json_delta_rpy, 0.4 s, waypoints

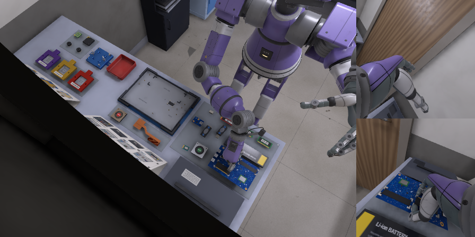R 477 137 38, 0 26 -97, 100 0 0, 19, tips 16 23 107, 17 70 108, 6 44 63, -10 42 56. L 487 247 576, 79 -56 -24, -56 -82 5, 96, tips 15 12 123, 21 -106 124, 4 -106 125, -13 -107 122. Base. Camera 848 133 1089, -35 -28 -90, -58 81 -3

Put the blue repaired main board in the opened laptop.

{"right": {"position": {"x": -9.1, "y": -88.3, "z": 22.9}, "rotation": {"roll": 0.0, "pitch": 0.0, "yaw": 0.1}, "grip": 0.04, "thumb": {"thumb_x": 0.0, "thumb_y": 6.0, "thumb_z": -2.1}, "index": {"index_x": 1.2, "index_y": -8.0, "index_z": -2.9}, "middle": {"middle_x": 0.0, "middle_y": 0.2, "middle_z": -0.1}, "ring": {"ring_x": 0.0, "ring_y": 1.2, "ring_z": 0.0}}, "left": {"position": {"x": -0.2, "y": -0.7, "z": 0.2}}, "base": {"forward": -0.3, "left": 0.0, "turn_left": 0.0}}
